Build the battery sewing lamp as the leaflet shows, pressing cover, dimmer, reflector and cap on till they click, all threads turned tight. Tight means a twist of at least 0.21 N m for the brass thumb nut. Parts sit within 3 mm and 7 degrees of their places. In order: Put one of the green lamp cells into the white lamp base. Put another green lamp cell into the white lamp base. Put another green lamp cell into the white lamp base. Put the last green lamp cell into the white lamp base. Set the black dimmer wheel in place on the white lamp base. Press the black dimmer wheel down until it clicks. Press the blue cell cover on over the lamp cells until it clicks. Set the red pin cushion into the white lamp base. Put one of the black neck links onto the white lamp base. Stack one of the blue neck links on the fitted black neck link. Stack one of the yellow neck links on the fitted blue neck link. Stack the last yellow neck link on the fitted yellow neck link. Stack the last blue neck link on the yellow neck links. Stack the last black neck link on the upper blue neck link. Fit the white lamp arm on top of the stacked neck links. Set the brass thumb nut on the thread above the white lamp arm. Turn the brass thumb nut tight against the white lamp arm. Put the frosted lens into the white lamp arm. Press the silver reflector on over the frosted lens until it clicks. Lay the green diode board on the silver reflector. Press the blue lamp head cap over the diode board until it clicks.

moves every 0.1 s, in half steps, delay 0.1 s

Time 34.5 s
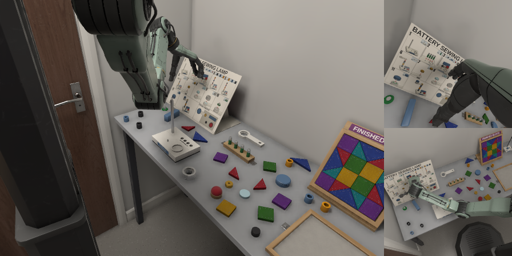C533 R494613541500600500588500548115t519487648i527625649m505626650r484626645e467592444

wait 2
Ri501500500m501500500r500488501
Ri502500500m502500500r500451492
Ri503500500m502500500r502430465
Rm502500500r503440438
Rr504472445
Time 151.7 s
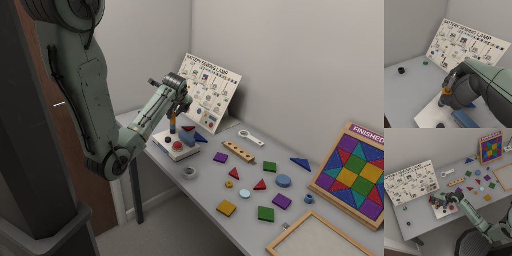C533 R482641498471594519552499585018t520535648i531571650m508573650r486552567e443616390

R500502500
Ri500501500m500501500
R500500500t500499500i500501500m500501500
R500496500t500497500i500504500m500504500
R500488500t500492500i500509500m500509500r500498504
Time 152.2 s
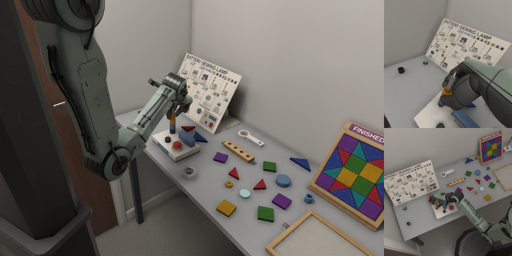C533 R482641498471594519552499585021t520533648i532573650m508575650r486552567e443616390

R502470500t500490500i499513500m500511500r500499506
R507452496i499511500m500509500r500499506
R529438482t500497500r500499506
R554434466498502500500r500498505
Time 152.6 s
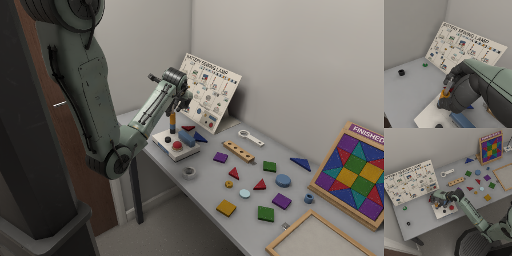C533 R483635498471594519552499585042t520524648i531585650m508586650r486551573e445616392

R576460448497508497500t500501500i500501500r500498505
R592490434495516497500
R598512427493520496500
R598524425493520494500
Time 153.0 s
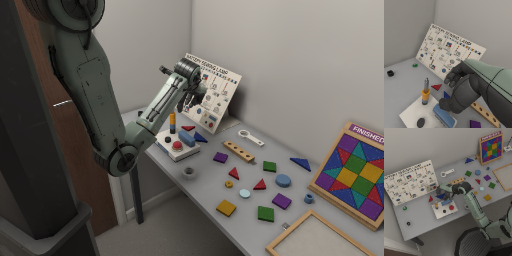C533 R498626487473594520558499582044t520524648i531587650m508588650r486548579e449615394

R599530423492522492500
R599530423492522492500
R601528423492522492500
R601528423492522492500
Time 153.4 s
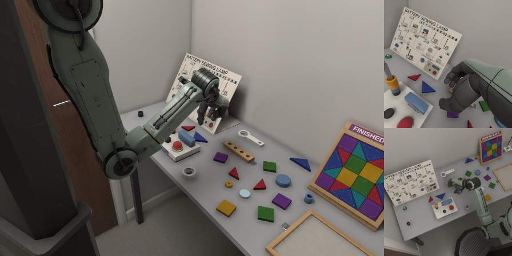C533 R520631470481596519570500572044t520524648i531588650m508588650r486548579e450615392

R598530425491522494500
R596530426491522494500
R593528428491522494500
R591526427491522494500
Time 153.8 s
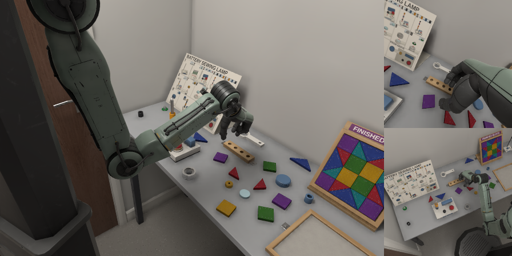C533 R545638452488598516582501558044t520524648i531588650m508588650r486548579e457615391

R591526431491520494500
R588526433491520494500
R588524433491520494500
R586524434493518496500
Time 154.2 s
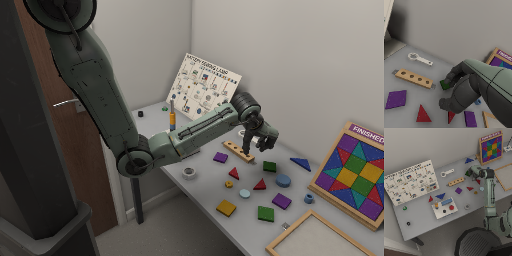C533 R563643438493599512589501546044t520524648i531588650m508588650r486548579e463613391

R583526436493518496500
R585526436491520496500
R585524436491520496500
R585522436491520494500
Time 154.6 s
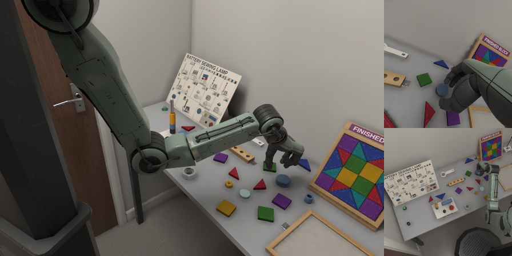C533 R581649424496600507594502533044t520524648i531588650m508588650r486548579e474610391

R585524436491520494500
R581526437493518496500
R561532453495514497500
R540536470495510497500
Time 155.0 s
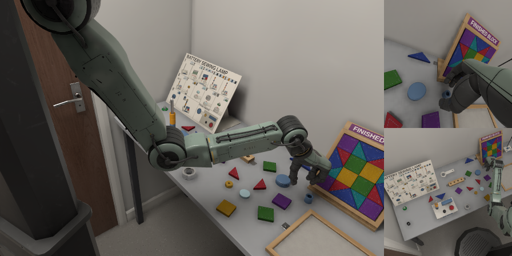C533 R602655408498600502598501518044t520524648i531588650m508588650r486548579e489604389

R518524486
R505508495
hold
hold
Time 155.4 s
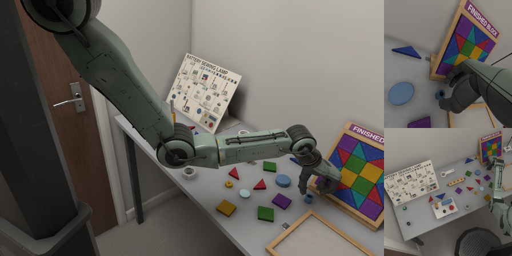C533 R606659406499600500599501515044t520524648i531588650m508588650r486548579e491603389

R498514500t500501500i500498500m500498500
R498528501t500505500i500494500m500495500
R498530501
R498526501i500494500m500495500
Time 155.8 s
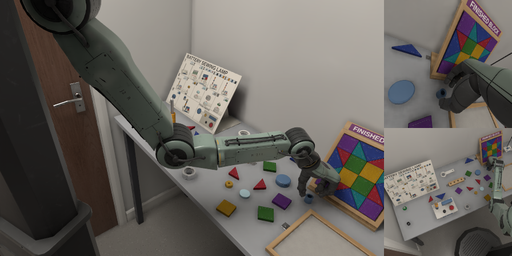C533 R605662406500600500599500515041t520526648i531585650m508586650r486548579e491603389

R498522500t499503500i500494500m500495500
R498520500t499503500i500494500m500495500
R500510500t500503500i500494500m500495500
Rt500504500i500494500m500495500
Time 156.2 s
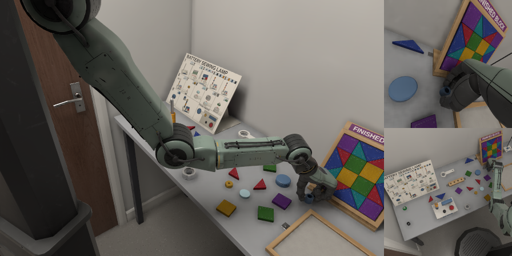C533 R605668406500600500599500515029t519530648i531577650m508579650r486548579e491603389

Rt500504500i500494500m500495500
Rt500504500i500494500m500495500
R500500500t500499500i500498499m500495500
Rt500501500i500497499m500499500
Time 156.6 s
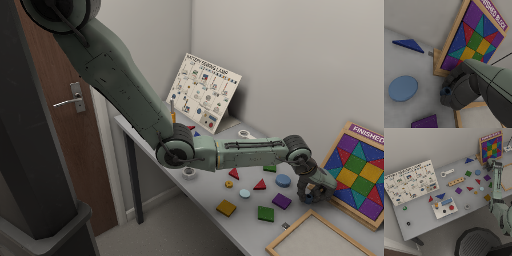C533 R605668406500600500599500515020t519533649i531571651m508574650r486548579e491603389

Rt501508498i499496498m500498498r500500499
Rt501515497i499494499m500497498r500500496
Rt501513497
Ri499494498m499495498r500500496
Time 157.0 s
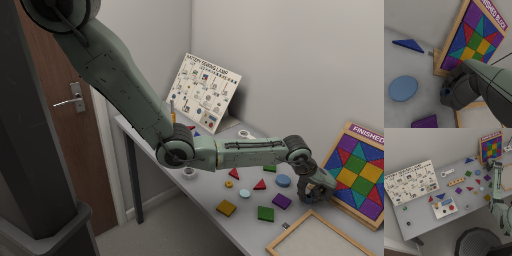C533 R605668406500600500599500515018t519534649i531570650m508573650r486548578e491603389

Ri499493498r500500497
R498496501r500500497
R495472505t502511497r500501497
R485448513500496500500
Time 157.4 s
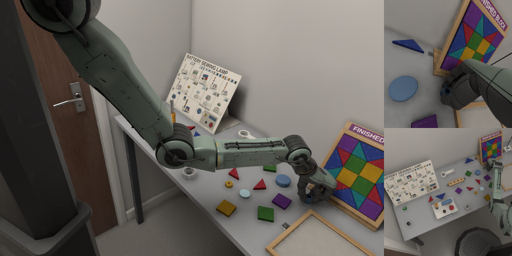C533 R605668406500600500599500515017t519535648i531570651m508572649r486548573e490603389

R452446536500488500500t502512497i498493497r500501497
R418454559500480500500t502513497i498492497m500494498r500501497
R405458572500476500500t503514497i498491497r500501497
R402460575500476502500t503515496r500501498
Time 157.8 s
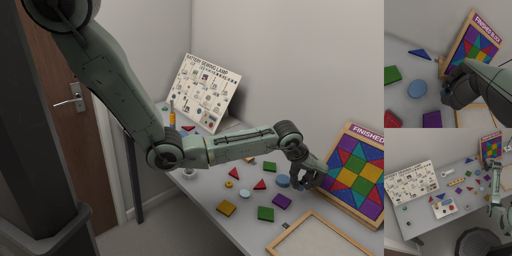C533 R595657413501600500597499523017t519535648i531570650m508572649r486550570e481607390

R402462573500476502500r500502499
R404462574501476502500
R404462574501476502500
R402462573501476502500
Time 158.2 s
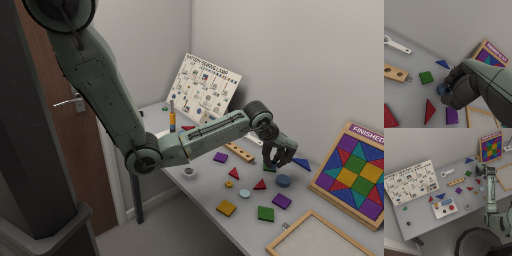C533 R574647429501600500592499540016t519536648i531570651m508572650r486552568e467612392

R402462573501476502500
R405462572501476502500
R407462570501476504500
R409464569499476504500
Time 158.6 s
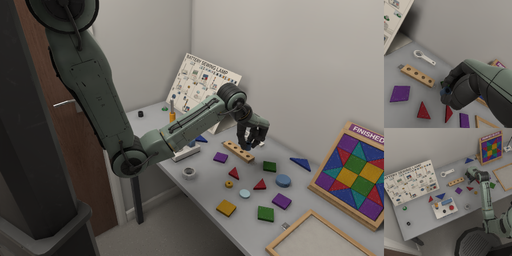C533 R552639445502600500583499556016t519536648i531570651m508572650r486552568e456615392

R412466567500478502500
R412466567501478502500
R414464566501478502500
R417466564501478502500
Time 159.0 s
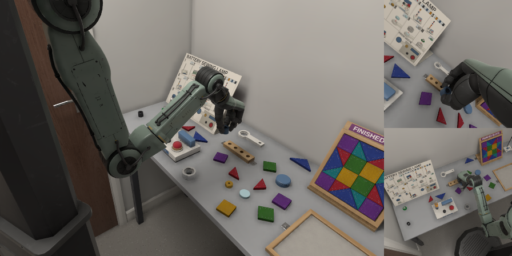C533 R533631460501600500572500569016t519536648i531570651m508572650r486552568e452615393

R419468563501480502500
R419466563501480502500
R417466562501480502500
R419466563500480502500i498490496
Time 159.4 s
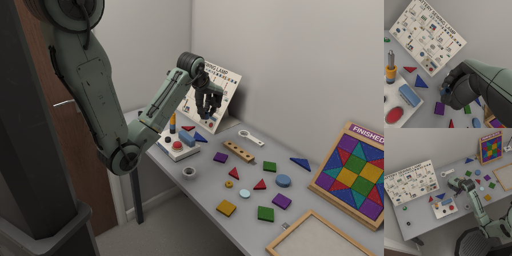C533 R514623474501600500561500579016t519536648i531570651m508572650r486552568e451615396

R419466563500478502500
R419466563501478502500
R417466562501480502500
R420470561500480502500
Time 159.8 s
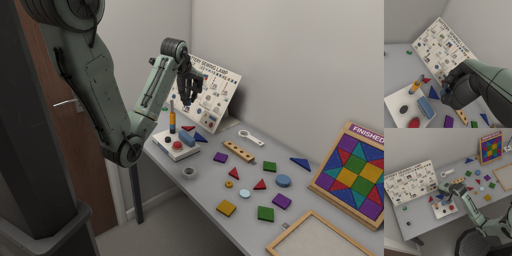C533 R496615487501600500548500588016t519536648i532570650m508572650r486552568e451614403

R437490549500484502500
R459508533501490502500
R480510516
R493504502502498500500
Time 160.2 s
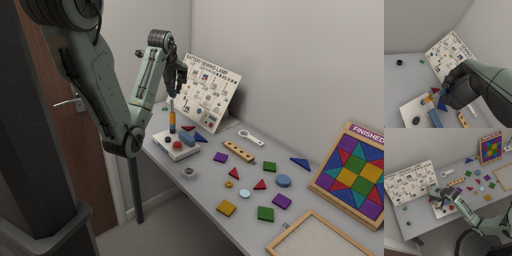C533 R482613498501600500538500593016t519536648i532570650m508572650r486552568e451613409

hold
hold
R501502502502500500500
R501508502504500501500
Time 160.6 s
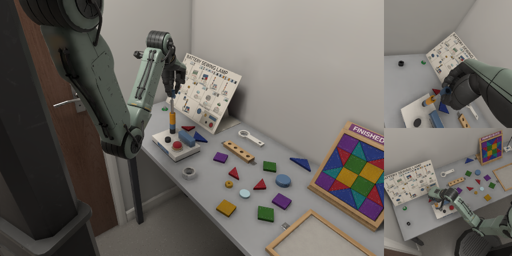C533 R482613498500600500537500593016t519536648i532570650m508572650r486552568e450613409

R500518500504500501500
R500526500
R500534500
R500542500
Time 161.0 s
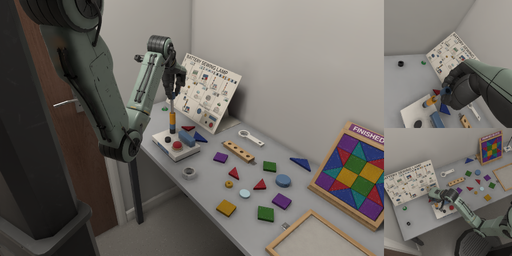C533 R482617499500600502537498593016t519536648i532570650m508572650r486552568e449614405

R500558500
R500568500
R500556500
R498534500
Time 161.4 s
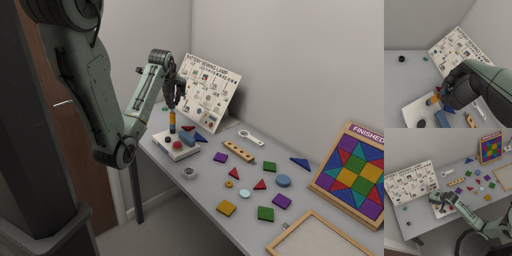C533 R482629499500600502537498593016t519536648i532570650m508572650r486552568e446615399

R500514500t504515496
R500504500
hold
hold
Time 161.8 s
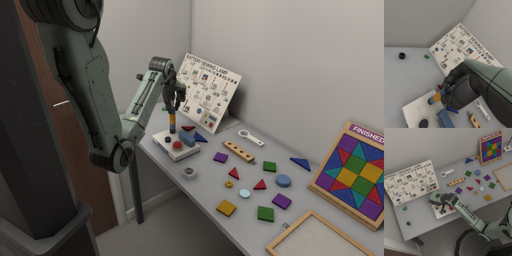C533 R482634499500600503537498593016t519536648i532570650m508572650r486552568e445615396

R500500500t502511497i498492497m500496498
R500502500t501504499i499497499m500499499
Rt500499500i500501500m500501500
R500502500
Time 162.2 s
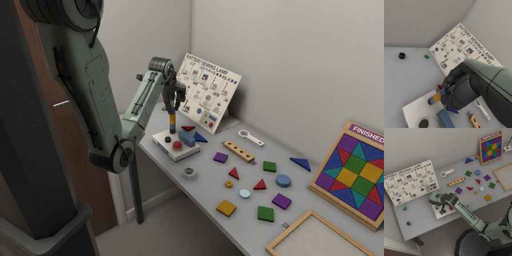C533 R482634499500600503537498593018t519535648i532570650m508572649r486552568e445615396

Rt500499500i500501500m500501500
R500500500i500501500m500501500
R500496500t500497500i500503500m500503500
R500488500t500493500i500509500m500509500r500498503
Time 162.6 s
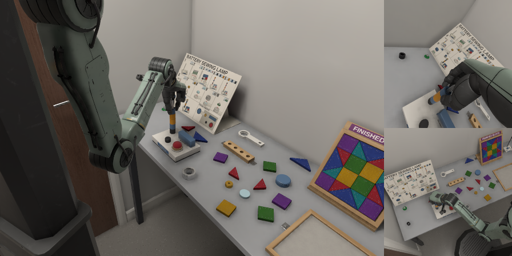C533 R482634499500600503537498593021t519533648i532572650m508574650r486552568e445615396

R500466500t500491500i499514499m500512500r500497507
R500444500t500491500i499513500m500511500r500497508
R500424500t500495500r500499507
R497418505t500499500r500500505
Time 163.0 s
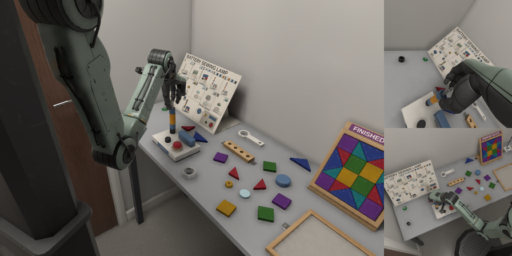C533 R482625498500600503537497593044t519524648i531586650m508586650r486549575e446615399

R475458529498494500500t500502500r500500503
R450508556498488501500
R433546572498484501500r500500501
R430562578500484500500
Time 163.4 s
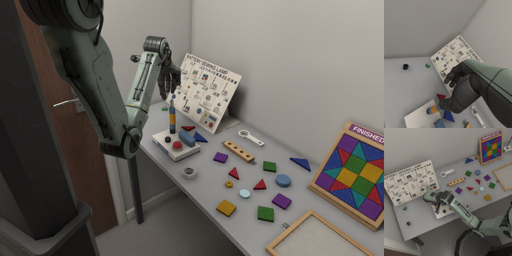C533 R474619507500600502531498595044t519525648i531588650m508588650r486549579e448613409

R430566576500484500500
R431566574502484500500
R433564572502486500500
R436562571502486500500
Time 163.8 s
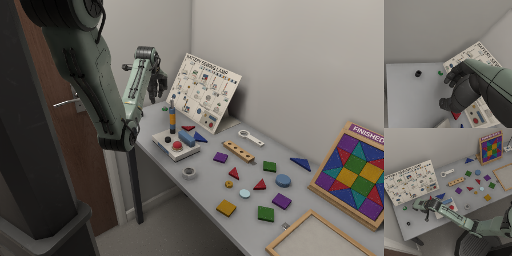C533 R459634523500600500519500598044t519525648i531588650m508588650r486549579e446612414

R436562569502486500500
R437560567502486500500
R439560566502486500500
R442558562502488500500
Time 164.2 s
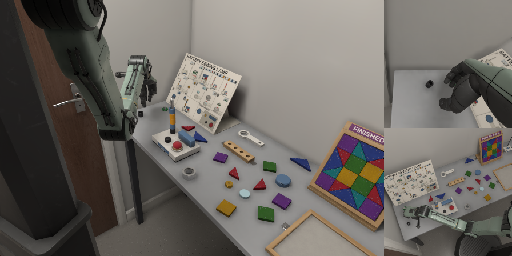C533 R443649541500600499508501600044t519525648i531588650m508588650r486549579e442607426

R456556545502490500500
R475550527502494500500
R489530512
R497510503
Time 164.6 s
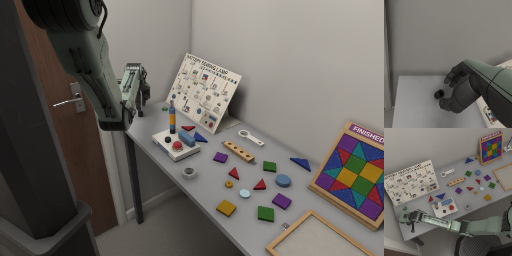C533 R436659548500600499503501600044t519525648i531588650m508588650r486549579e441605432

hold
hold
hold
R500514500t500501500i500497500m500499500
